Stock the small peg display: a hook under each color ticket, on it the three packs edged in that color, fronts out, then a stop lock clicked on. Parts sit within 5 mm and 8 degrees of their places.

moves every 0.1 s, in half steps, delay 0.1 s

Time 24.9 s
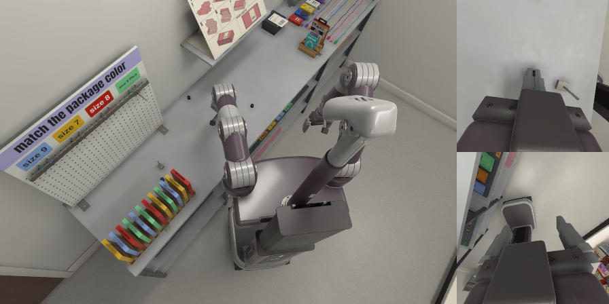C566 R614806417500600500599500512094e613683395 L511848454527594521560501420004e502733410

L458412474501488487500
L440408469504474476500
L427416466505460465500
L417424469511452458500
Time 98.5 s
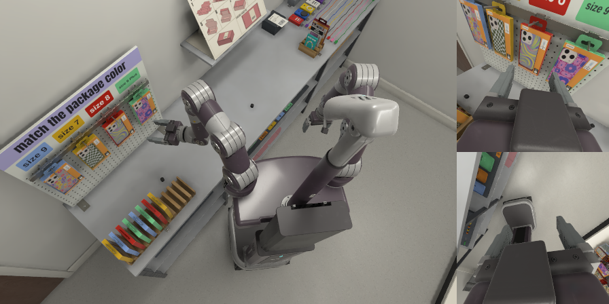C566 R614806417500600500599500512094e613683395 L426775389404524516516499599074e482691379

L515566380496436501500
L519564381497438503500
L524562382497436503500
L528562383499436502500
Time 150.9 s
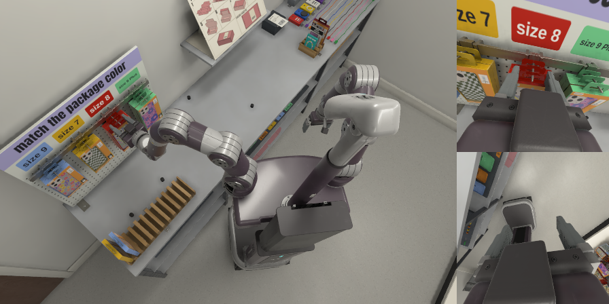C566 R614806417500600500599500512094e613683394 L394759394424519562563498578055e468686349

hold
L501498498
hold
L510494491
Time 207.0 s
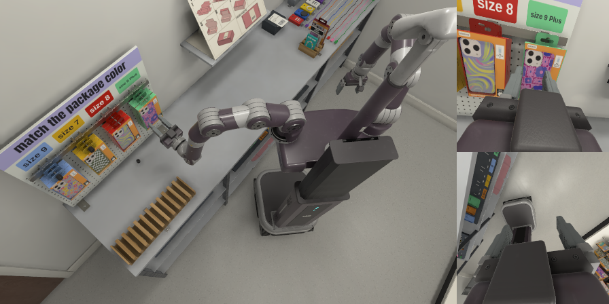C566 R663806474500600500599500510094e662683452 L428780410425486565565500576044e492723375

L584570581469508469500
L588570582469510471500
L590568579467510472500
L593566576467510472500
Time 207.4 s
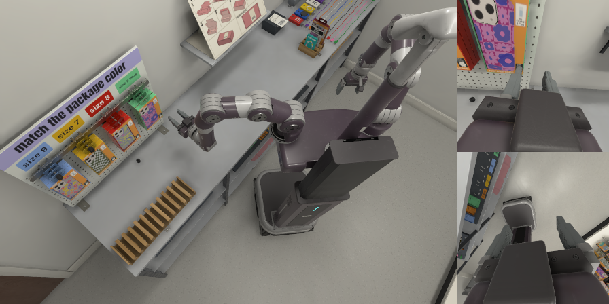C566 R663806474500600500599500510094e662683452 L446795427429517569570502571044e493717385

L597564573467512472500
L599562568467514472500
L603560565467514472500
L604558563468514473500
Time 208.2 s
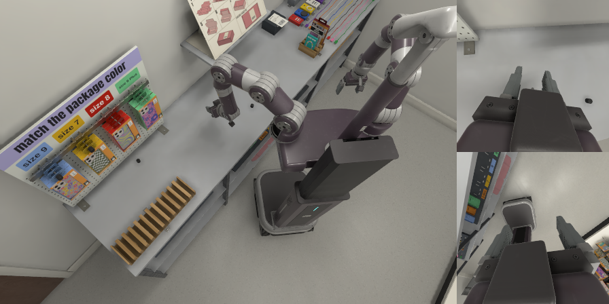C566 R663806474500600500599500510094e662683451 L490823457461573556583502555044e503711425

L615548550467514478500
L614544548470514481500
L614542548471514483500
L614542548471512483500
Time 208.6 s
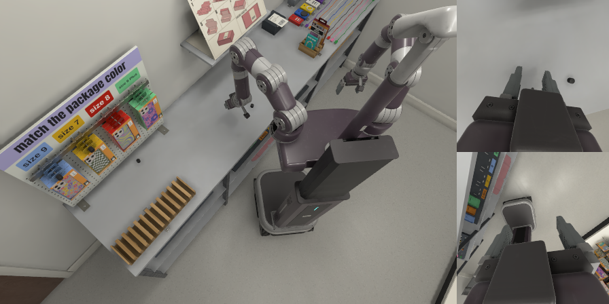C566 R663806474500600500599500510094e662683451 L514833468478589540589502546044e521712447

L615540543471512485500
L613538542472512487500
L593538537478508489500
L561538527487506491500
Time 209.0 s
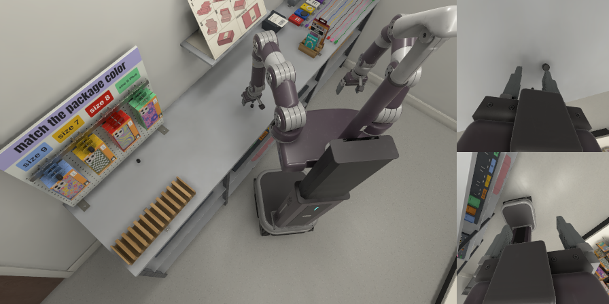C566 R663806474500600500599500510094e662683451 L539843478490597521592502538044e543716462

L531532516492504494500
L508522508
L499510502
L498502501
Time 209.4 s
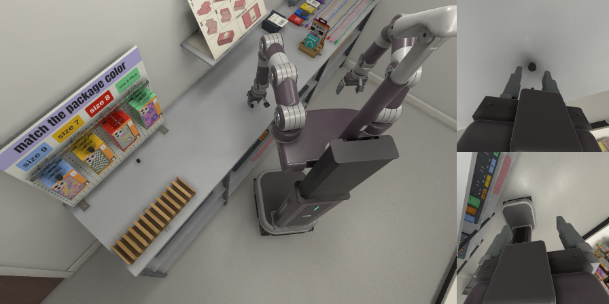C566 R663806474500600500599500511094e662683451 L545849481493599515593501536044e550722466

hold
hold
hold
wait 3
L497500497
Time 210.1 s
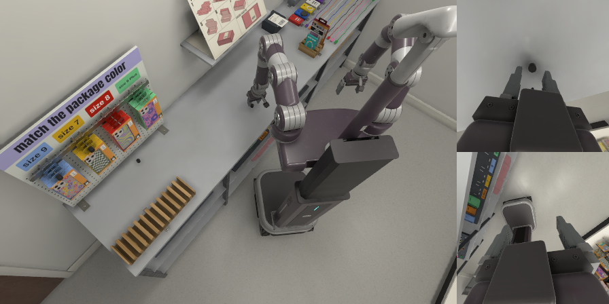C566 R663806474500600500599500510094e662683451 L545849481493599516593501536044e550723466

hold
L499498498
hold
hold
L500512500
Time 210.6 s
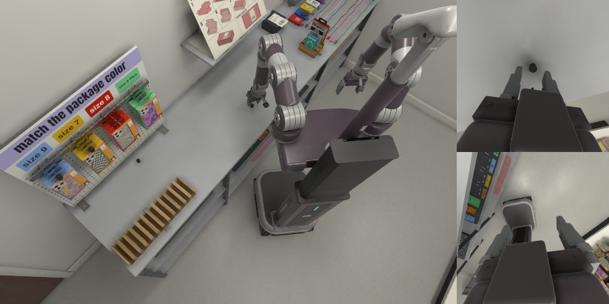C566 R663806474500600500599500510094e662683451 L544849481493599516593501536044e550723466

L499526502
L497532503
L497532505502500499500
L499524504
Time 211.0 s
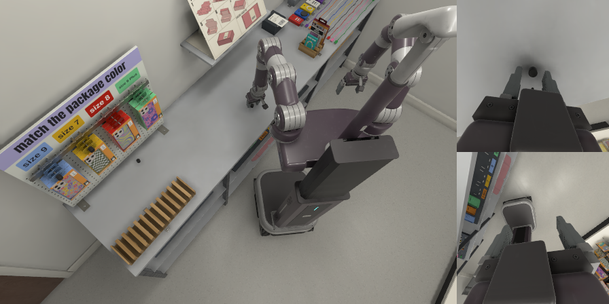C566 R663806474500600500599500510094e662683451 L544855482493599516593501536044e549728467

L500514500
hold
hold
hold
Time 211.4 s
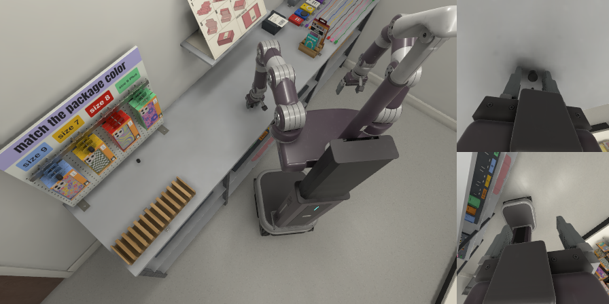C566 R663806474500600500599500510094e662683451 L544858482493598516593500536044e549732467

L500498500500500500460
L500498500500500500460
L499498498500500500470
hold
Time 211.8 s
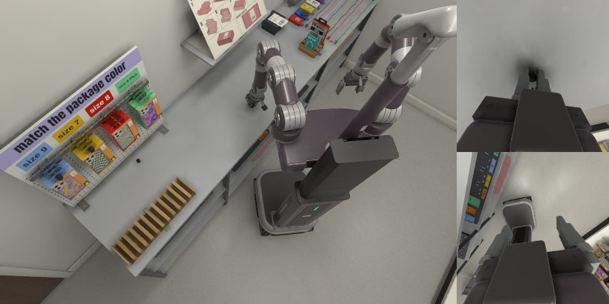C566 R663806474500600500599500510094e662683451 L544858482494598516593500536019e549732467

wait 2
L501478496
L497454488502500501500
L473436476507498504500
L444426468514494507500
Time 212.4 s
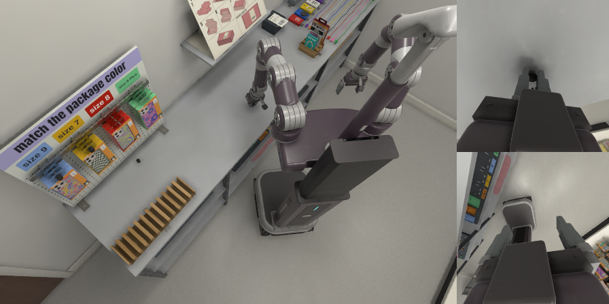C566 R663806474500600500599500510094e662683451 L543854482493598517593500536019e549727466

L419428460521492509500
L403436456526490512500
L397440455526488514500
L396438454527486515500
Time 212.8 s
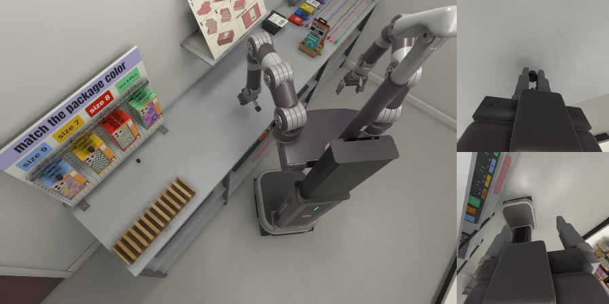C566 R663806474500600500599500510094e662683451 L528838474486594531591500541019e535714457

Re499500498 L398436451530486519500e415472430
L400434451530486521500
L401432450530486521500
L403430448530486521500
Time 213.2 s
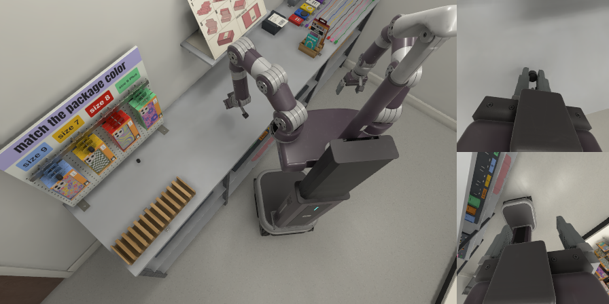C566 R663806474500600500599500510094e662683451 L506825464472583548587501550019e517708441

L402426446531484523500
L404426443532484525500
L408424442532484527500
L409422440532484527500
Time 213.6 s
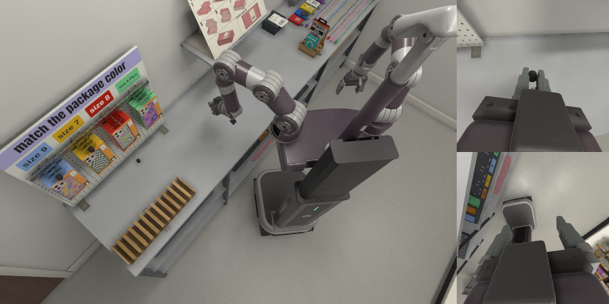C566 R663806474500600500599500510094e662683451 L485809452454564561581502559019e505703420

L410422437530486527500
L414420434531486529500
L417420431531486529500
L419418429531488529500
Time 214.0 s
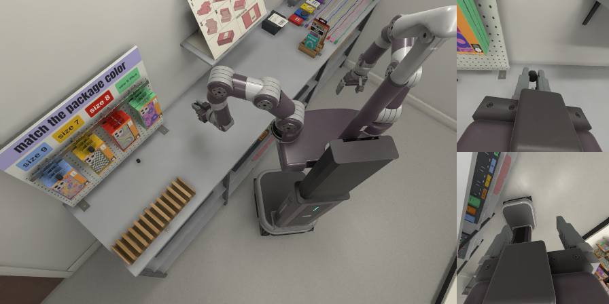C566 R663806474500600500599500510094e662683451 L466793439437539567573502568019e500701400

L420416428531488529500
L424416427531490529500
L428418424531490529500
L430418426529492530500
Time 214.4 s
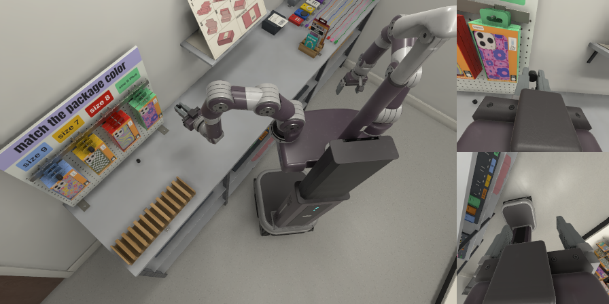C566 R663806474500600500599500510094e662683451 L448776424426509567567501574019e499701386

L434428441524494527500
L441444460520494521500
L453466488
L466486511504498505500
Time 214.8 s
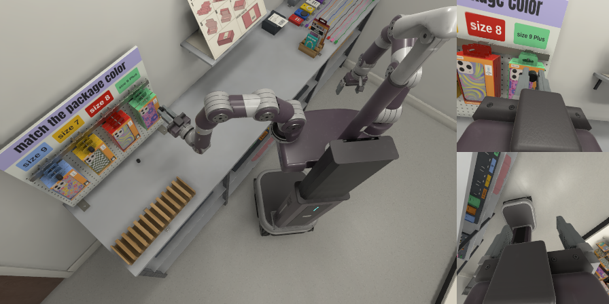C566 R663806474500600500599500510094e662683451 L434761411424483563564499577019e498705378

L479496516
L490498509
L497498503
hold
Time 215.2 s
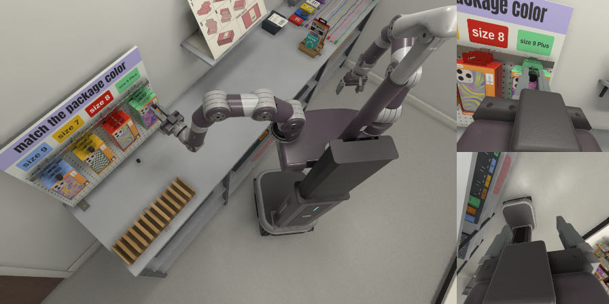C566 R663806474500600500599500510094e662683451 L428759414424480562563500578019e497706381

hold
hold
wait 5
L504496501
hold
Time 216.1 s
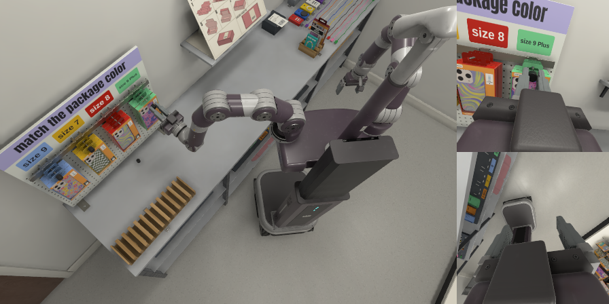C566 R663806474500600500599500510094e662683451 L428759414424480562563500578019e497706381

hold
hold
L494496508
L484494517502500499500
L479494520
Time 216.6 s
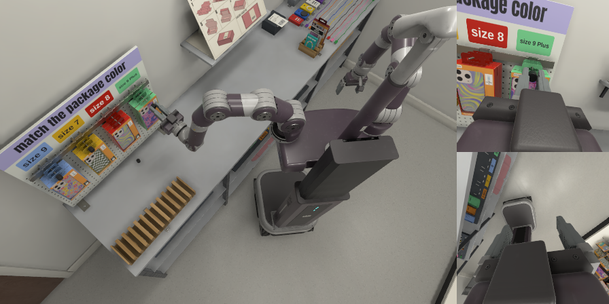C566 R663806474500600500599500510094e662683451 L427759415424480562563500578019e496706382

L480496520
L484496517500498500500
L487494512
L487496514
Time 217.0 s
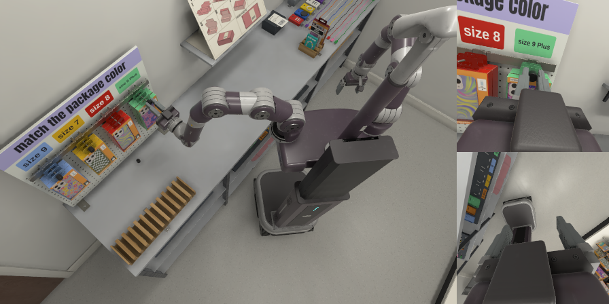C566 R663806474500600500599500510094e662683451 L422759419423480561563499578019e495707385

L483496515
L483496515
L479496520
L479496520
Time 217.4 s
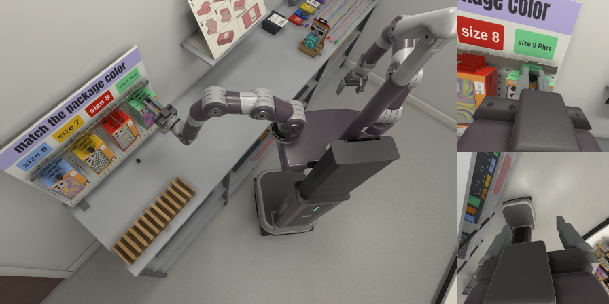C566 R664806473500600501599500511094e662683451 L420758420423480561562499578019e495708387

L482496517
L491498511
L497498505
L499498504
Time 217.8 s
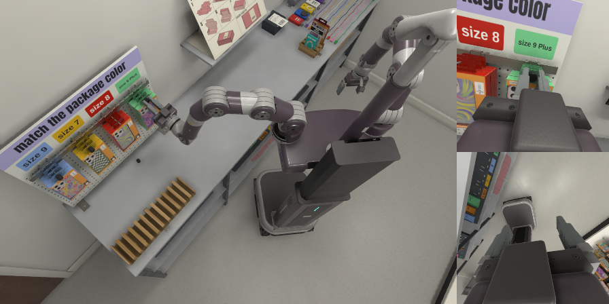C566 R664806473500600501599500511094e662683451 L420758420423480561562499578019e495708387

hold
hold
L503500503
L506500498
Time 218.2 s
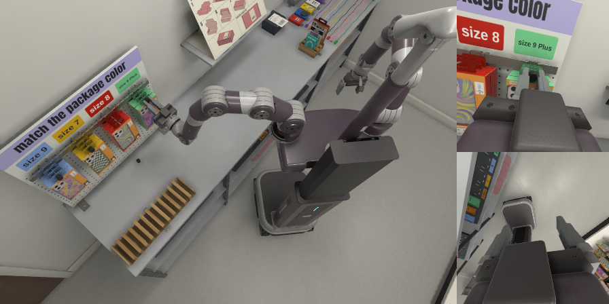C566 R663806473500600500599500510094e662683451 L420758420423480561562499578019e495707387

L508500498
hold
hold
L505498496499502498525
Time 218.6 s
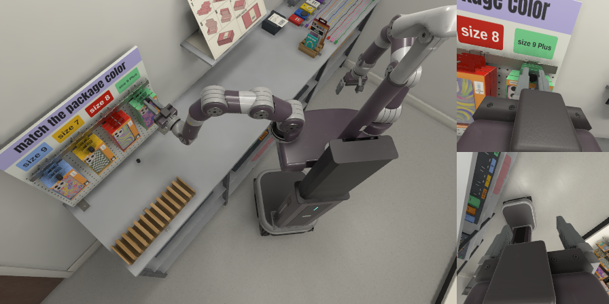C566 R663806474500600500599500510094e662683451 L420758421423480561562499578019e495707387

hold
hold
hold
L505498496
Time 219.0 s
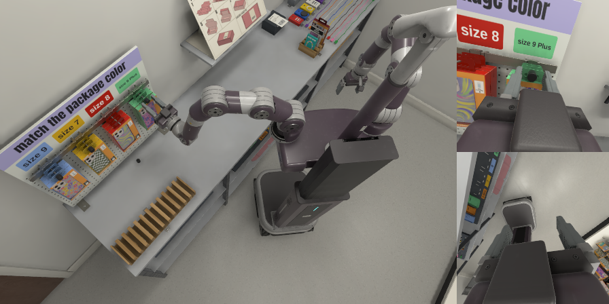C566 R663806474500600500599500510094e662683451 L421758420423481561563499578044e495707386

L521498484
L539496469
L550496462
L549496460
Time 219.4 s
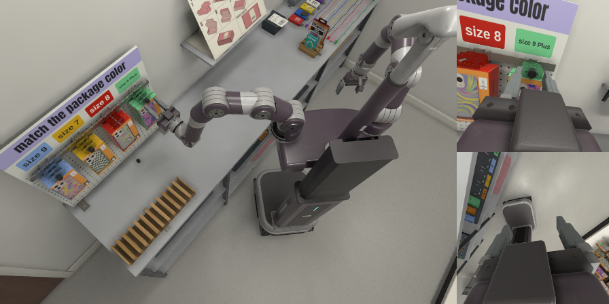C566 R663806474500600500599500511094e662683451 L425758417423481561563498578044e496706384

L536496472501500502500
L519498487
L507498494
L504498499
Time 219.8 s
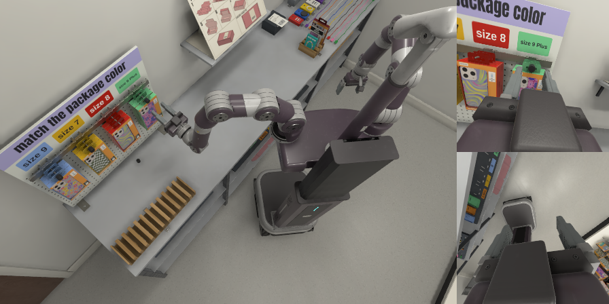C566 R663806474500600500599500510094e662683451 L432758411423480561562499578044e498704379

hold
hold
B499501500
B494506500
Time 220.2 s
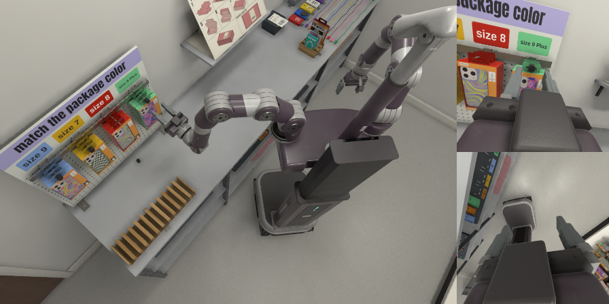C566 R663806474500600500599500510094e662683451 L433758411423480561563499578044e498704379

B485516500
B474527501
B466536501
B463540501
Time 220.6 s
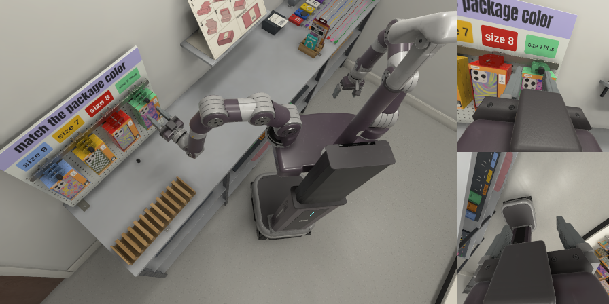C566 R656807466500600500599500511094e657683444 L426758403423480561562499578044e493704372

B463539501
B467534501
B475526501
B485516500
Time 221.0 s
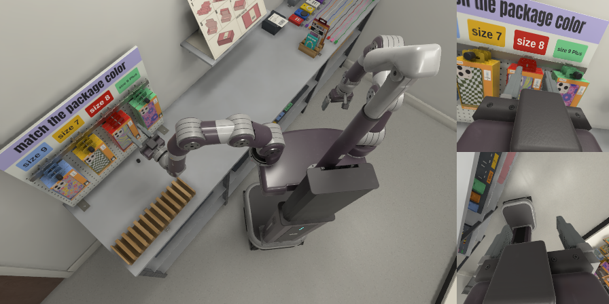C566 R640806447500600501599499511094e641683427 L410759383423480561562498578044e478704354

hold
hold
hold
hold
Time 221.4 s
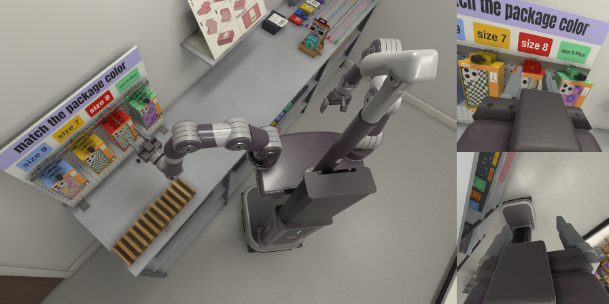C566 R639806446500600500599500511094e638683423 L409758382423480561562499578044e474704350

hold
hold
hold
hold
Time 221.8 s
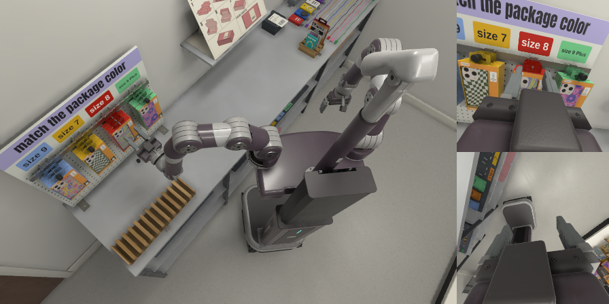C566 R638806445500600500599500511094e638683423 L408759381423480561562499578044e474704350

hold
hold
L498522501494498493496
L496550499489494484500
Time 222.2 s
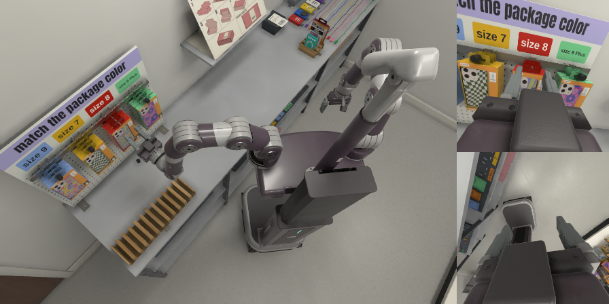C566 R639806445500600500599500511094e638683423 L408759382423481561562499578044e474704350

L492582502484484471500
L493608504478472458500
L496626501474468451500
L498632499474470449500
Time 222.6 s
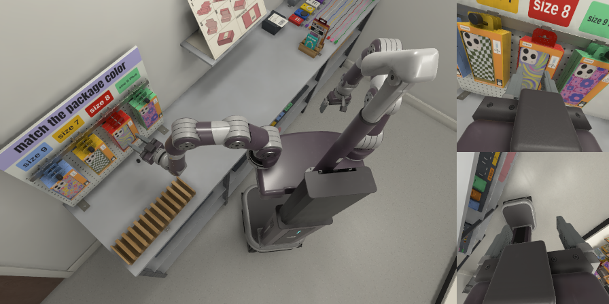C566 R638806445500600500599500511094e638683423 L406779382414509550550496587040e473706354

L496632501474476451500
L492630502475482455500
L486626508478486458500
L481622513482486465500
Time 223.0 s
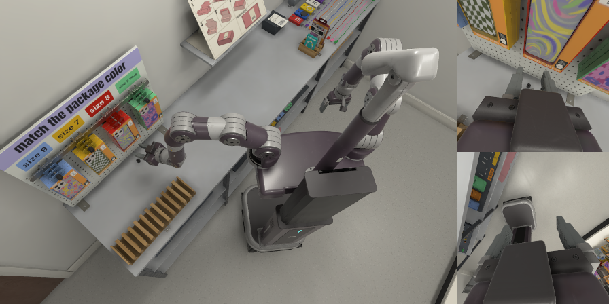C566 R638806445500600500599500511094e638683423 L404808383417546531534498594040e470713363

L479618522488482470500
L479612529493476475500
L475600532494478477500
L471588531494484479500
